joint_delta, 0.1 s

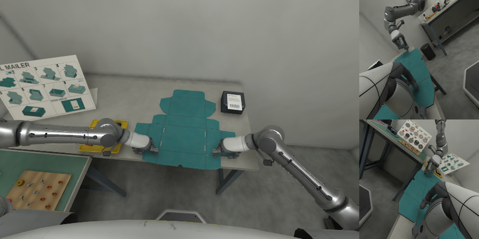R joints 5 43 -29 121 72 -67 -46, 426 -178 31, 1 14 -99, 8 99 14, 26, tips 15 21 122, 17 80 124, 7 47 80, -11 43 71. L joints 43 64 -85 118 84 -22 -41, 431 176 6, 0 -14 -99, -2 99 -14, 26, tips 15 -21 121, 17 -80 124, 7 -47 80, -11 -44 71. Torso joints 819. Base. Head 3 53. Camera 128 5 709, 59 3 -80, 6 -100 0

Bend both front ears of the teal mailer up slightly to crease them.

R500500500500500500500499t500499501i499500501m500499500r500500499 L486487505507426502570501t500500500i500500500m501500500r500501499 B500500500 E501500
